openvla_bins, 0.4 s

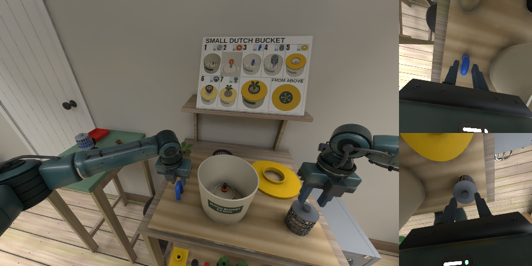R 327 195 424, 0 86 51, 98 10 -16, 42. L -79 182 549, 5 73 68, 98 10 -17, 31. Base. Camera 528, 0 -86 -51

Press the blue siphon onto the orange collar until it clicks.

128 128 128 128 128 128 97 129 141 139 128 128 128 71 128 128 128
